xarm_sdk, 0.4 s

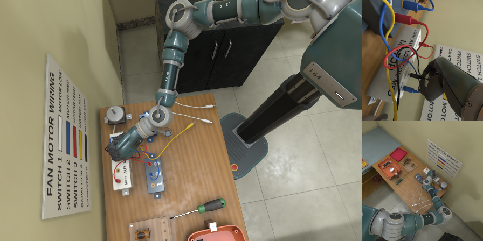R 631 -290 102, 59 -65 -48, 76 65 7, 0, tips 17 38 105, 19 54 108, 6 43 67, -10 40 60, -21 39 55. Base. Camera 578 -34 865, -25 -22 -94, -77 64 6
arm.set_servo_cartesian([631.2, -289.7, 102.2, 172.2, 60.8, 123.5])
arm.set_gripper_position(0)
arm.move_thumb(17.2, 38.2, 105.3)
arm.move_index(18.8, 54.0, 107.7)
arm.move_middle(6.3, 43.3, 67.5)
arm.move_ring(-10.0, 40.0, 60.3)
arm.move_little(-20.8, 39.4, 54.8)
base.move(0.0, 0.0, 0.0)

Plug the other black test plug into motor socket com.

arm.set_servo_cartesian([628.3, -291.1, 84.8, 172.5, 60.7, 123.7])
arm.move_thumb(18.0, 39.5, 105.3)
arm.move_index(19.1, 52.3, 107.2)
arm.move_middle(6.3, 43.6, 67.7)
arm.move_ring(-9.9, 40.9, 61.3)
arm.move_little(-20.7, 40.3, 54.3)
